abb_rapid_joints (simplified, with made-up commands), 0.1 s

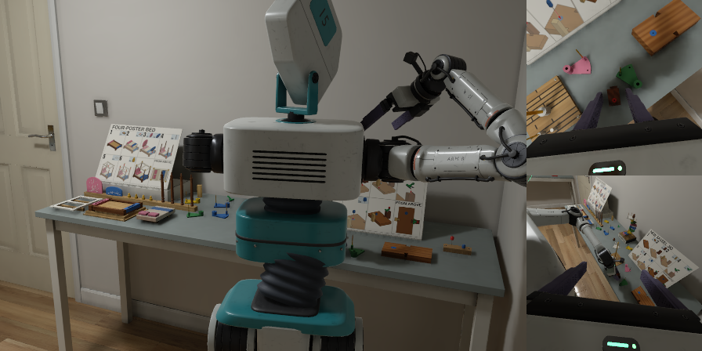R joints 81 137 -16 141 -14 67 -14, 218 -214 1269, 61 52 -60, 66 -75 3, 128. L joints 79 5 -104 98 -127 63 63, 433 -115 839, 33 -29 -90, -65 -76 0, 54. Torso joints 384. Base. Camera -1085 -113 1435, 96 16 -24, 17 -99 1
T_ROB_R: MoveAbsJ [81.0,137.2,-16.1,141.1,-14.3,67.4,-14.1], v10, fine, tool0;
T_ROB_R: g_MoveTo 128.0;
T_ROB_L: MoveAbsJ [79.1,5.5,-104.2,97.6,-126.8,62.7,62.7], v10, fine, tool0;
T_ROB_L: g_MoveTo 53.9;
Set_torso [384.3];
Set_base [0.0,0.0,0.0];

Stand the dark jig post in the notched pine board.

T_ROB_L: MoveAbsJ [79.1,5.3,-104.3,97.6,-127.1,63.0,62.9], v20, fine, tool0;
T_ROB_L: g_MoveTo 13.9;
